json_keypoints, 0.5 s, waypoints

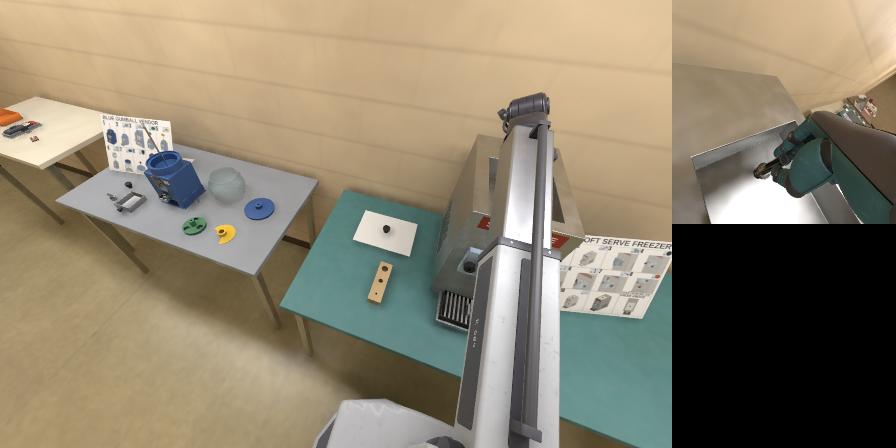R 844 -91 468, 1 0 -100, 50 -86 0, 8, tips 15 35 122, 23 58 122, 6 57 122, -8 29 64, -17 31 56. Base. Head 21 48. Camera 28 199 961, 62 24 -75, 36 -93 0
{"arm": {"points": [842.2, -91.0, 587.9, 836.6, -78.7, 467.9, 850.5, -102.7, 468.0], "thumb": [15.0, 35.2, 121.5], "index": [23.3, 58.5, 122.1], "middle": [6.4, 57.4, 122.4], "ring": [-7.6, 28.9, 63.6], "little": [-17.2, 31.4, 56.2]}, "base": [0.0, 0.0, 0.000], "head": [0.370, 0.846]}

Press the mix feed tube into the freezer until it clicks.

{"arm": {"points": [842.2, -91.2, 592.9, 838.5, -82.2, 472.9, 848.6, -99.5, 473.0], "thumb": [16.0, 44.3, 118.5], "index": [22.3, 56.6, 121.1], "middle": [6.3, 50.5, 119.5], "ring": [-7.8, 29.2, 62.6], "little": [-16.8, 31.4, 56.8]}, "base": [0.2, 0.2, 0.000]}
